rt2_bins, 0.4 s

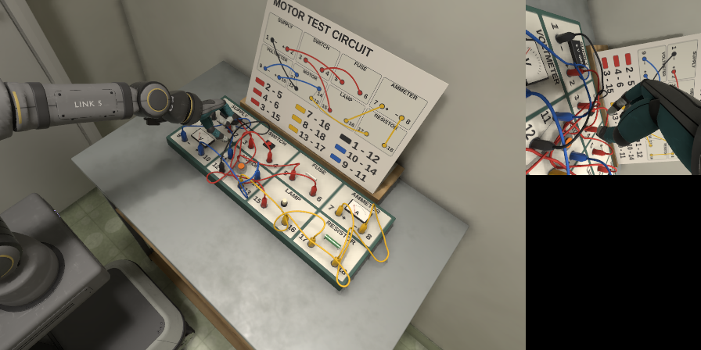R 560 -114 133, 18 -49 -85, 97 21 9, 12, tips 13 22 104, 13 57 105, 5 36 63. Base. Camera 219 -493 744, 42 33 -84, 67 -74 4

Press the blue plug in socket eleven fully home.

0 124 156 108 72 127 99 216 128 128 128 128 128 128 128 128 128 128 128 128
